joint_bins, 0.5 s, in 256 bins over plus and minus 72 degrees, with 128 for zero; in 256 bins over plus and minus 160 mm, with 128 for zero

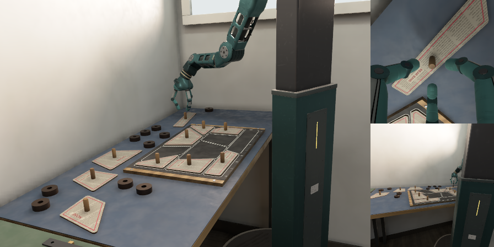R joints -1 25 61 34 -63 120, 561 64 889, 0 1 -100, -63 -78 0, 48, tips 0 -32 152, 28 16 153, -28 16 153. Torso joints 831. Base. Camera -879 1044 1287, 80 -54 -27, -57 -82 -6

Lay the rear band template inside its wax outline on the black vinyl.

128 130 118 131 135 123 61 128 134 128 123 124 128 134 125 128 128 128 128 128
